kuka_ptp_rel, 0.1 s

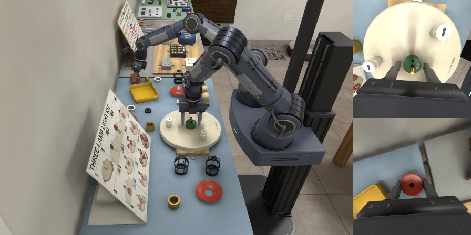R joints 24 61 -6 48 -11 48 -11, 647 -485 29, 25 -5 -97, -20 -98 0, 56. L joints -21 49 17 110 -45 44 -19, 368 -15 64, 0 1 -100, -100 2 0, 62. Torso joints 523. Base. Camera 504 967 854, -6 -79 -61, -100 5 2

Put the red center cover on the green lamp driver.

R: PTP_REL {A1 -1.41, A2 -3.10, A3 -0.39, A4 4.47, A5 -0.36, A6 -1.09, A7 0.85}
R: GRIP(45.0)
L: PTP_REL {A1 1.59, A2 -3.01, A3 0.50, A4 1.51, A5 1.12, A6 0.91, A7 -1.11}
